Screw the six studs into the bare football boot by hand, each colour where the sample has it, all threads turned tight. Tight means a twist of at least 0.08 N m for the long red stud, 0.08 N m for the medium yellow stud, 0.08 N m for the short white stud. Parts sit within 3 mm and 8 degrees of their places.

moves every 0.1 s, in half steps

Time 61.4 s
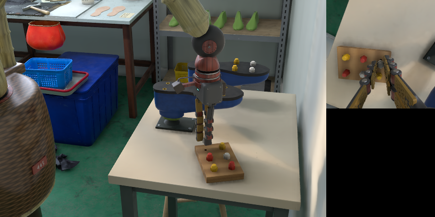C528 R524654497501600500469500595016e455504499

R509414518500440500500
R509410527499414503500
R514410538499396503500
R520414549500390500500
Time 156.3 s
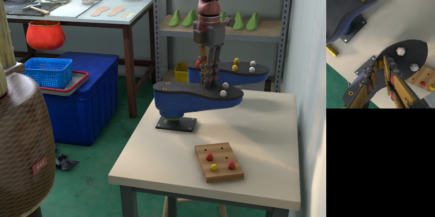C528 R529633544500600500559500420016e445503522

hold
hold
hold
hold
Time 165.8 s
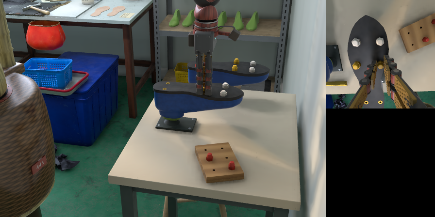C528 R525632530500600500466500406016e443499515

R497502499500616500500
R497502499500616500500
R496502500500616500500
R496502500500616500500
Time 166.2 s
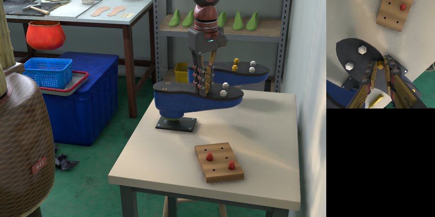C528 R525633530500600500407500462016e443499515

R496502500500616500500
R496500500500616500500
R496500500500616500500
R496500500500616500500
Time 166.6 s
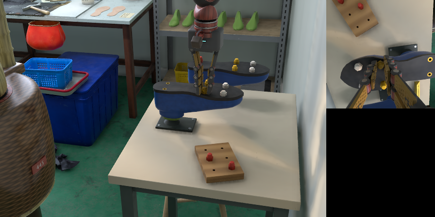C528 R525633530500600500410500543016e442499515

R496500500500616500500
R496500500500618500500
R496500500500618500500
R496500500502616499500
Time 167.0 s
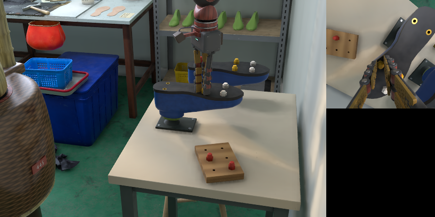C528 R525633530500600500473500596016e442499515

R496500500500616500500
R496500500500616500500
R497500499500616500500
R497500499500616500500
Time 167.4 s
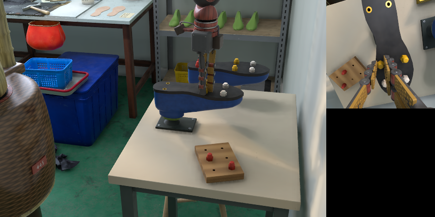C528 R525633530500600500553500585016e443499515

R497500499500616500500
R497498499500616500500
R497498499500616500500
R497498499500616500500
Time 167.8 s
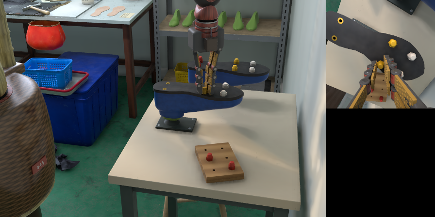C528 R525633530500600500598500517016e443499515

R497498499499616498500
R497498499499616498500
R497498499500616500500
R497498499500614500500
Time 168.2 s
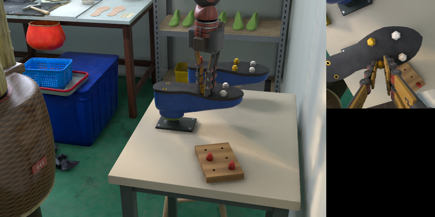C528 R525633530500600500578500438016e443500515

R497498499499606498500
R497498499499568498500
R497498499500526500500
hold
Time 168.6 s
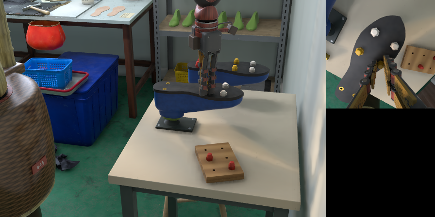C528 R525633530500600500538500407016e443500515

Re511500503
hold
R497498499500500500500
hold
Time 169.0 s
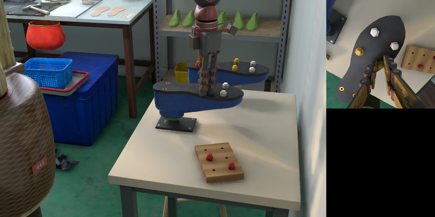C528 R525633530500600500538500407016e443499515

R497498499500500500510
R497498499500500500509
hold
hold
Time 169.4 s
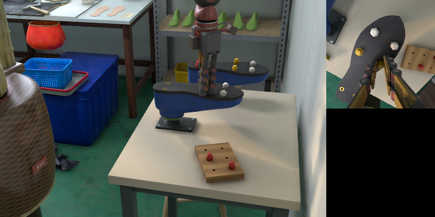C528 R525633530500600500537500407018e443499515

hold
hold
R497496499499492498500
R497496499500452500500
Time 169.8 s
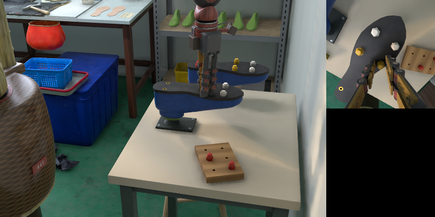C528 R525633530500600500543500410025e443499515

R497494499500410500500
R497496499500390500500
R497496499500386500500
R496496498500384500500
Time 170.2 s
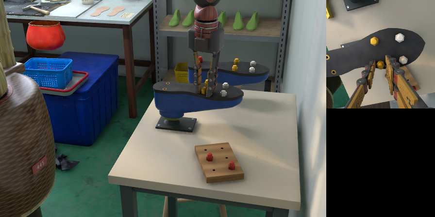C528 R525633530500600500594500467025e443499515

R496496498502384499500
R496496498502386499500
R497496499500386500500
R497496499500386500500
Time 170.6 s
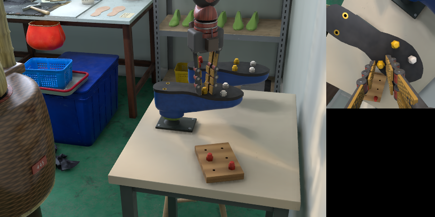C528 R525633530500600500588500548025e443499515

R497498499500384500500
R496498498500384500500
R496496498500386500500
R496496498500386500500
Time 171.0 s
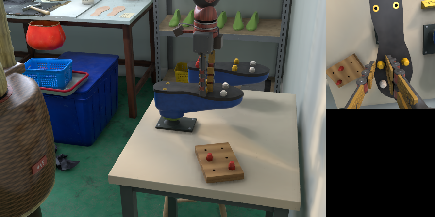C528 R525633530500600500523500597025e443499515

R497496499500386500500
R497496499500384500500
R497496499500384500500
R499498498500386500500
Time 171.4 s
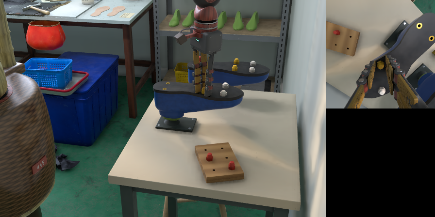C528 R525633530500600500443500582025e443499515

R497498499500386500500
R497496499500386500500
R497496499500392500500
R497496499500430500500
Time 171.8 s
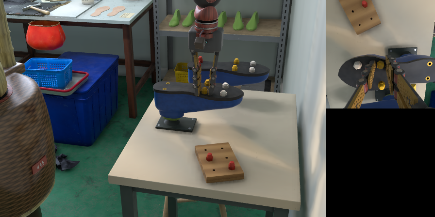C528 R525633530500600500402500518025e443499515

hold
hold
hold
R497498499502500499475
hold
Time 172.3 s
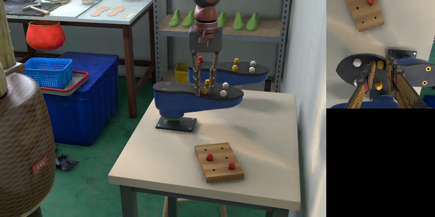C528 R525633530500600500401500513025e443499515

hold
hold
R497496499
hold
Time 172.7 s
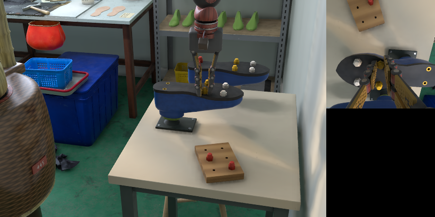C528 R525633530500600500401500513016e443499515

hold
hold
R497496499500526500500
R497496499500570500500
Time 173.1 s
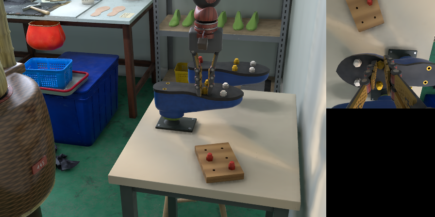C528 R525633530500600500402500520016e443499515

R497496499500602500500
R497496499500612500500
R497496499500614500500
R497496499500616500500
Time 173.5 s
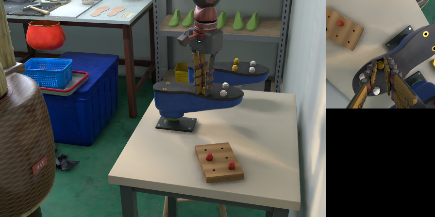C528 R525633530500600500444500583016e443499515

R497496499500616500500
R497496499500616500500
R497496499500616500500
R497496499500616500500
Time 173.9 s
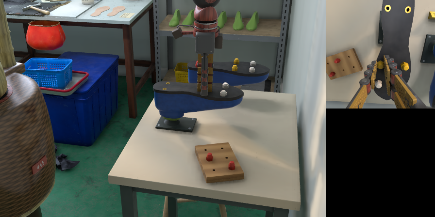C528 R525633530500600500524500597016e443499515

R497496499500618500500
R497496499500618500500
R497496499500616500500
R497496499500616500500
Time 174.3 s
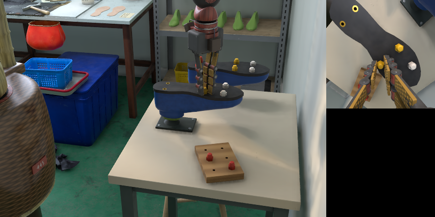C528 R525633530500600500588500547016e443499515

R497496499500616500500
R497496499500616500500
R497496499500616500500
R497498499500616500500
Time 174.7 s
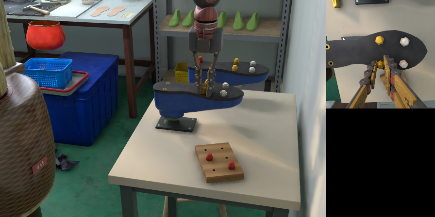C528 R525633530500600500594500466016e443499515

R497498499500616500500
R497498499500616500500
R497498499500592500500
R497498499500548500500
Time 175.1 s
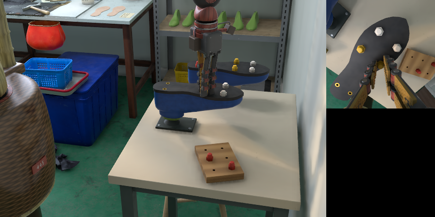C528 R525633530500600500544500410016e443499515

hold
hold
R497498499500500500510
R497498499500500500509
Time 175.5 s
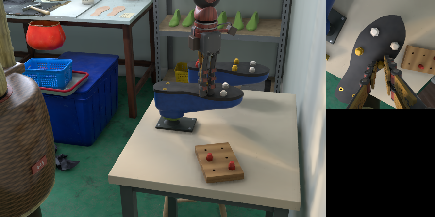C528 R525633530500600500538500407016e443499515

hold
hold
R497498499
hold
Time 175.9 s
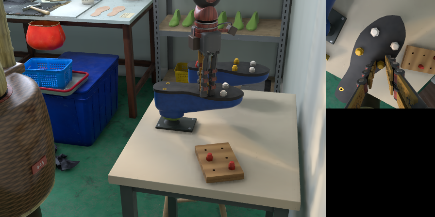C528 R525633530500600500538500407024e443499515

R497498499500492500500
R497498499500454500500
R497498499500412500500
R495498499500390500500
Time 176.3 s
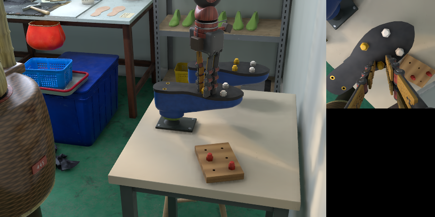C528 R526633530500600500572500431025e443499515

R493498497500384500500
R493498497500384500500
R496498498500384500500
R497498499500384500500
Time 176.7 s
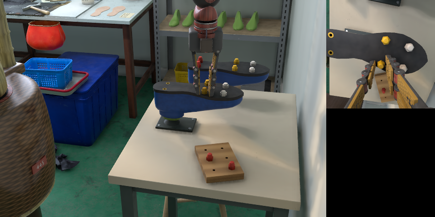C528 R525633530500600500600500508025e443499515

R497498499500384500500
R497498499500386500500
R497498499500386500500
R496498498500384500500
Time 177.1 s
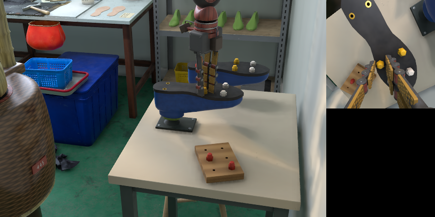C528 R525633530500600500561500579025e443499515

R496498498500384500500
R496498498500386500500
R496498500500386500500
R496498500500384500500
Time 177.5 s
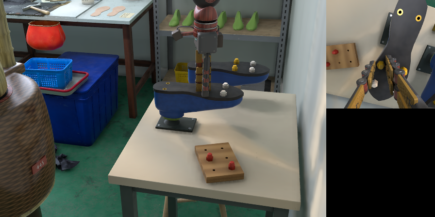C528 R525633530500600500482500598025e443499515

R500498500500384500500
R499498498500384500500
R499498498500386500500
R495498499500386500500
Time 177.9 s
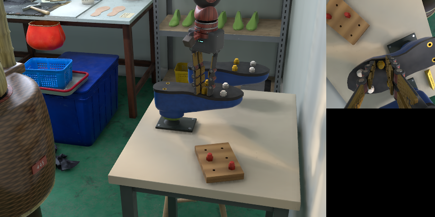C528 R525633530500600500415500552025e443499515

R496498500500392500500
R497498499500430500500
hold
R497498499500496500500
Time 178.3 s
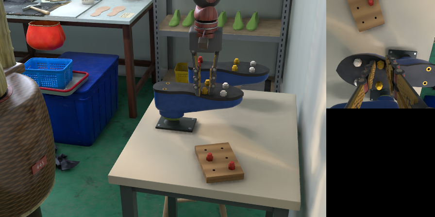C528 R525633530500600500401500513025e443500515

hold
R497498499500500500490
R497498499500502500490
R497498499500502500490
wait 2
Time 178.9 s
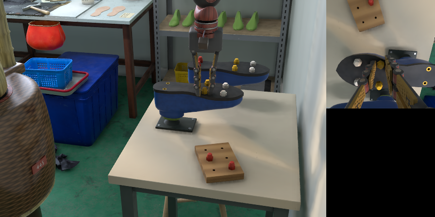C528 R525633530500600500401500513019e443500515

R497498499500500500478
hold
hold
hold
hold
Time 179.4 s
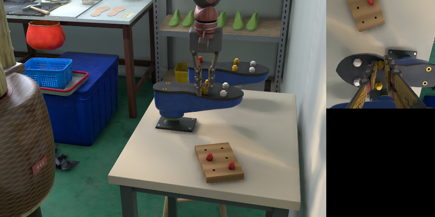C528 R525633530500600500401500513017e443500515

hold
hold
R497498499502508499500
R497498499502548499500
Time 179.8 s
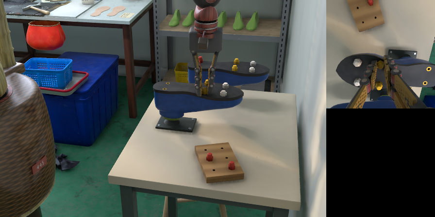C528 R525633530500600500401500515016e443500515

R497498499500590500500
R497498499500610500500
R497498499500614500500
R497498499500616500500
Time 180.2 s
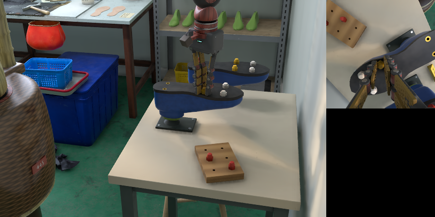C528 R525633530500600500436500577016e443500515

R497498499500616500500
R497498499500616500500
R497498499500616500500
R497498499500616500500
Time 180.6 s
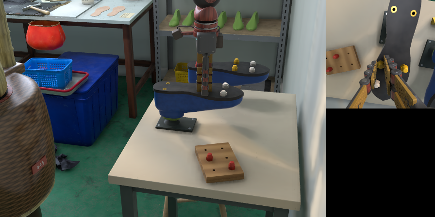C528 R525633530500600500513500599016e443500515

R497498499500618500500
R497498499500618500500
R497498499500616500500
R497498499500616500500
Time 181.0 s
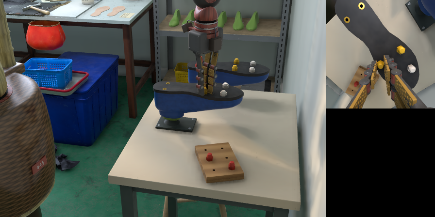C528 R525633530500600500583500556016e443500515

R497498499500618500500
R497498499500616500500
R497498499500616500500
R497498499500616500500
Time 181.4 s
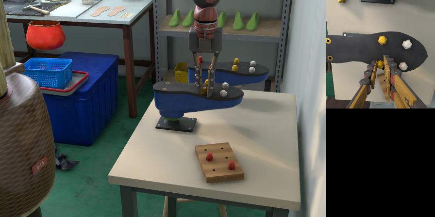C528 R525633530500600500597500476016e443500515

R497500499500616500500
R497500499500616500500
R497500499500610500500
R497500499500572500500
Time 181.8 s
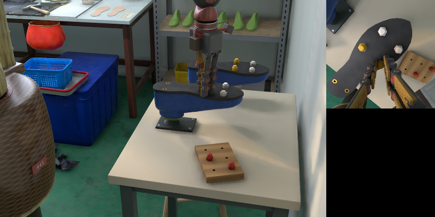C528 R525633530500600500549500413016e443500515

hold
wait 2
R497500499500500500510
R497500499500500500509
hold
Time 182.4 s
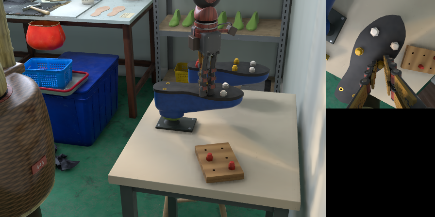C528 R525633530500600500538500407016e443500515

hold
hold
hold
hold
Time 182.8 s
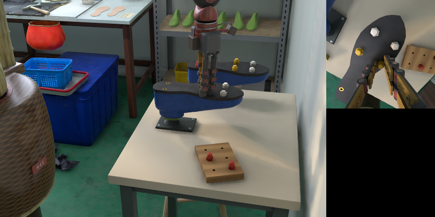C528 R525633530500600500538500407024e443500515

hold
R496500498500476500500
R496500498500432500500
R497500499500400500500
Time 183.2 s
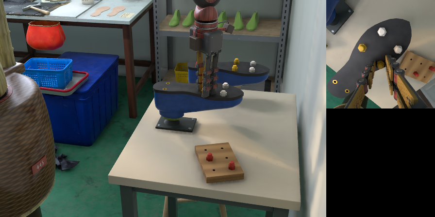C528 R525633530500600500564500423025e443500515

R495500499500388500500
R493500497500386500500
R493500497500388500500
R495500496500388500500
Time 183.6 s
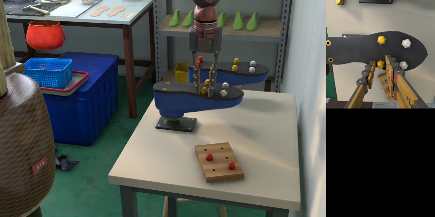C528 R525633530500600500600500492025e442500515

R497500499500388500500
R497500499500388500500
R497500499500388500500
R496500498500388500500
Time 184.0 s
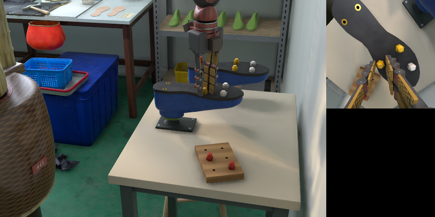C528 R525633530500600500574500567025e443500515

R495500499500388500500
R495500499500390500500
R495500499500390500500
R497500499500388500500
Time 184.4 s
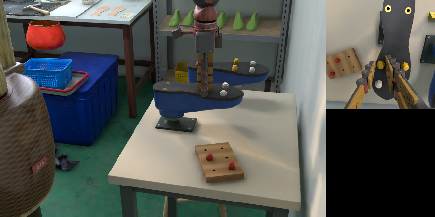C528 R525633530500600500503500600025e442500515

R497500499498388501500
R500500500500388500500
R499500498500390500500
R496500498500390500500
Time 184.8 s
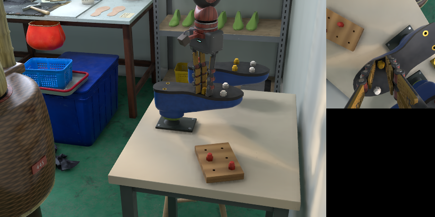C528 R525633530500600500430500571025e443500515

R496500500500388500500
R495500499500388500500
R496500500500390500500
R496500498500390500500
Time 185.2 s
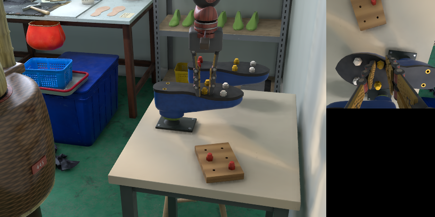C528 R525633530500600500400500498025e443500515

R497500499500388500500
R496500500500388500500
R496500500500390500500
R496500500500414500500
